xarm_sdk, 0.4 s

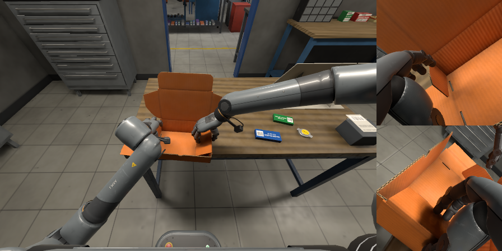R 506 -77 869, 2 -7 -100, 0 100 -7, 49, tips 17 13 124, 26 78 125, 6 78 125, -15 72 121. L 482 138 900, 5 4 -100, -100 1 -5, 96, tips 17 30 113, 31 -122 113, 6 -123 114, -20 -122 111. Base. Head 0 49. Camera 128 0 1391, 66 0 -75, 0 -100 0
right.set_servo_cartesian([506.3, -77.0, 869.4, -176.1, 1.0, -179.8])
right.set_gripper_position(432)
right.move_thumb(16.7, 12.6, 123.8)
right.move_index(26.3, 77.5, 124.6)
right.move_middle(5.6, 78.3, 124.9)
right.move_ring(-14.8, 72.1, 121.4)
left.set_servo_cartesian([482.1, 138.2, 899.6, -177.4, 2.0, -90.6])
left.set_gripper_position(850)
left.move_thumb(16.8, 30.0, 113.2)
left.move_index(30.9, -122.2, 113.3)
left.move_middle(5.6, -122.7, 114.0)
left.move_ring(-19.6, -122.5, 110.6)
base.move(0.0, 0.0, 0.0)
head.move(0.1, 48.7)

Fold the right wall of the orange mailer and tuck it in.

right.set_servo_cartesian([506.6, -77.1, 868.9, -176.0, 1.0, -179.8])
right.set_gripper_position(413)
right.move_thumb(16.7, 13.9, 123.8)
right.move_index(26.4, 76.9, 124.6)
right.move_middle(5.6, 78.2, 125.2)
right.move_ring(-15.0, 72.0, 121.4)
left.set_servo_cartesian([500.0, 141.5, 893.7, -179.4, 1.6, -93.6])
left.move_thumb(17.0, 29.8, 113.3)
left.move_index(31.0, -122.5, 113.1)
left.move_middle(5.6, -123.9, 113.9)
left.move_ring(-20.0, -122.5, 110.7)
